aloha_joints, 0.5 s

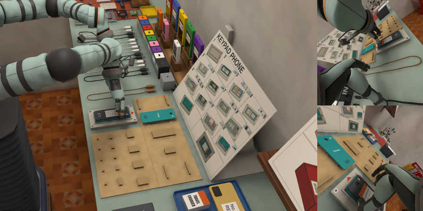R joints 124 40 -111 87 -123 120 -66, 566 -158 44, 0 -2 -100, 0 -100 2, 43, tips 13 1 95, 13 77 96, 5 36 63. L joints 85 48 -52 98 97 -79 32, 582 37 71, 0 0 -100, -57 82 0, 81, tips 13 10 103, 18 -89 104, 3 -90 105. Torso joints 126. Base. Camera 431 -1106 922, 21 71 -67, 97 -25 4
[1.481, 0.834, -0.907, 1.714, 1.698, -1.373, 0.567, 1.00, 0.013, 0.010, 0.103, 0.018, -0.089, 0.104, 0.003, -0.090, 0.105, 2.158, 0.699, -1.935, 1.525, -2.143, 2.092, -1.146, 0.53, 0.013, 0.001, 0.095, 0.013, 0.077, 0.096, 0.005, 0.036, 0.063, 0.126, 0.000, 0.000, 0.000]

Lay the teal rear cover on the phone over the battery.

[1.480, 0.834, -0.907, 1.714, 1.698, -1.373, 0.567, 1.00, 0.013, 0.010, 0.103, 0.018, -0.089, 0.104, 0.003, -0.090, 0.105, 2.074, 0.511, -2.013, 0.908, -2.102, 2.018, -1.525, 0.47, 0.013, 0.005, 0.095, 0.013, 0.074, 0.096, 0.005, 0.036, 0.063, 0.126, 0.000, 0.000, 0.000]
